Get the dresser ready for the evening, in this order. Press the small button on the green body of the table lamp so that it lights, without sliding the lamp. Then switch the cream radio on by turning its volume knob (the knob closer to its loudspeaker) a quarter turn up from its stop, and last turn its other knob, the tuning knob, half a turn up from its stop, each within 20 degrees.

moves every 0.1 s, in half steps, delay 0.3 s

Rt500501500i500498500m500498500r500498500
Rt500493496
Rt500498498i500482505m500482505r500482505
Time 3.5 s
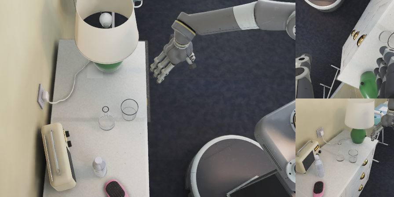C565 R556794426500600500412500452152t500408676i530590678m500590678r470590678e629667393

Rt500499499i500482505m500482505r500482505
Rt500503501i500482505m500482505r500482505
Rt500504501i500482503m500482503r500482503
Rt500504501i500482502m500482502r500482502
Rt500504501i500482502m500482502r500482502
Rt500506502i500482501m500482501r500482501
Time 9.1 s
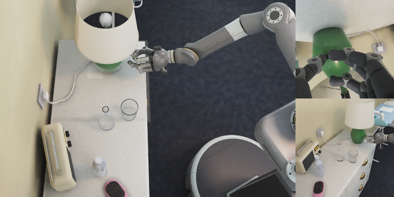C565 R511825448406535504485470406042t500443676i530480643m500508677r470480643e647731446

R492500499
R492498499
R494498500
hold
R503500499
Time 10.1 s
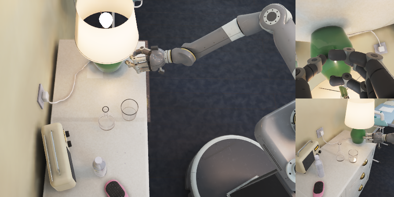C565 R509825449406535505484470406042t500443676i530480643m500508677r470480643e644732445

R515500501t500499500
hold
hold
hold
R500494487
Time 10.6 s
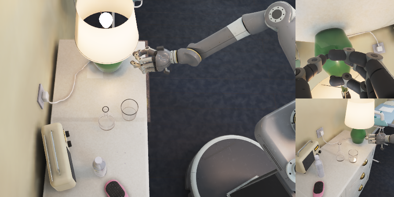C565 R515825448406535504484470406042t500443676i530480643m500508677r470480643e649730446

R500488475503500499500e499486497
R500482456505498497500e488472492
R498476436505496497500
R492468417508494496500
R488466405511492493500
R483464399513492492500
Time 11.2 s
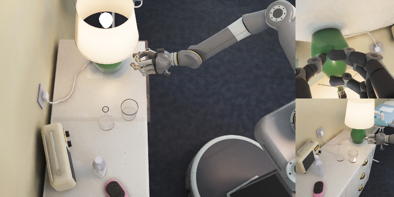C565 R515823443407535504485471405042t500443676i530480643m500508677r470480643e648727445

R483466399513492492500
R483466401513490492500
R483466401513490492500
R481466401514490490500e448438428
R481466401513492492500e454440423
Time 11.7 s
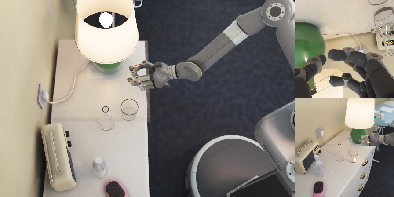C565 R512814417409541502490482402042t500443676i530480643m500508677r470480643e634709434

R482466403513492494500e457444420
R484468410511494493500e465450423
R486472422508496494500
R489478437506496496500
R493484458
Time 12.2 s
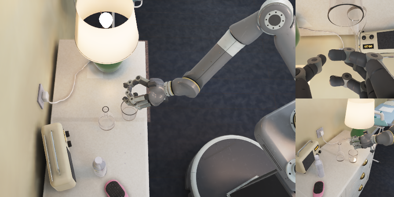C565 R506805390412547499498495400042t500443676i530480643m500508677r470480643e621692415

R498490476
R499496489
hold
hold
hold
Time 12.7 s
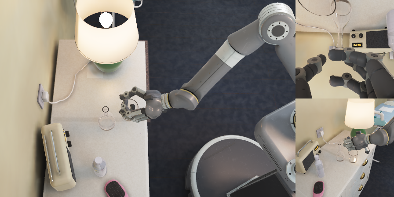C565 R504799375413550499501500400042t500443676i530480643m500508677r470480643e616685402

R496508501
R490518499
R477532499
R469540498
R465542497
R465538499
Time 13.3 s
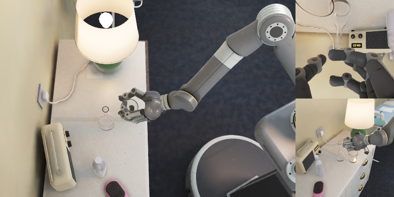C565 R502802375413550499501499400042t500443676i530480643m500508677r470480643e613688402

R465532499e474540502
R467526497e479534499
R469518498e481526494
R472512497e485520493
R477508499
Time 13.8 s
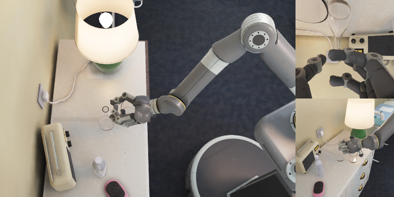C565 R493812374413550499501500400042t500443676i530480643m500508677r470480643e606698402

R485508501
R487502500
R492502499
hold
hold
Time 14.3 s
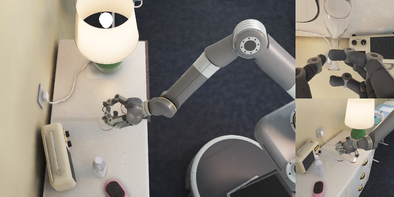C565 R486815374413550499501499400042t500443676i530480643m500508677r470480643e602703400

hold
hold
Rt500512500m500493496
Rt500516500m500491495
Rm500491495
Rm500493495
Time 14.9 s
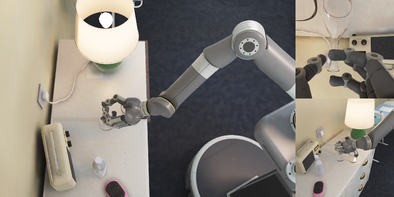C565 R485816374413550499501500400042t500443676i530480643m500508677r470480643e601704400

Rt500505500m500495496
Rm500496496
Rt500503500m500497496
Rt500503499m500497496
Rt500504499m500496496
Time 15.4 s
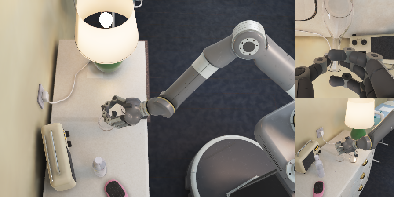C565 R485816374413550499501500400015t500458676i530480643m500497670r470480643e601704400

Rt500505499m500495495
Rt500504499m500493494
Rm500491493
Rm500489492
hold
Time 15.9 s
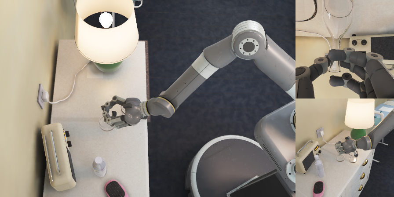C565 R485816374413550499501499400013t500460676i530480643m500496667r470480643e601704400

hold
hold
hold
R502494501
R502490501502500501500t500501501m500498499
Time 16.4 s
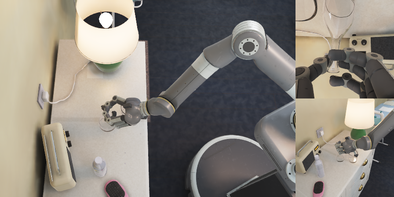C565 R485816374413550499501500400012t500459676i530480643m500494665r470480643e601704400

R501486504504500501500t500502501m500497498
R503486511504500499500t500504501m500496497
R504488520506500500500t500507500m500495496
R504490525506500500500t500509499m500494495
R504496527506500500500t500510497m500492493
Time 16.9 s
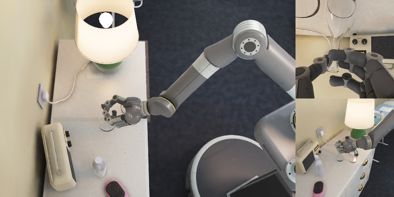C565 R485814375413550500501501400014t500457677i530480643m500494665r470480643e602703399

R504500527
R503502522
R502502518502500501500t500499500m500497500
R503500511t500499500m500495500
R504500508m500494499
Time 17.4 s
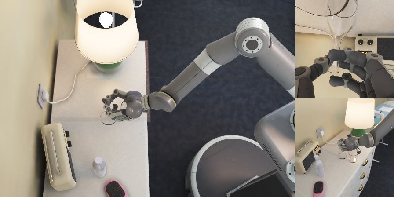C565 R486813382413550502501505400011t500460676i530480643m500495664r470480643e604701401

Rt500502499m500491496
Rt500505499m500491494
Rt500508499m500491493
hold
hold
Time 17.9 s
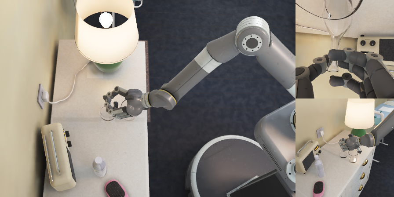C565 R486814384413550502501506400013t500456676i530480643m500493665r470480643e604702402

R500502500503500499500t500504500m500501499
R498504499503500497500t500506499m500501498
R499506497503500497500t500509499
R499504497503500497500t500510498m500498496
R501504498t500510498m500495495
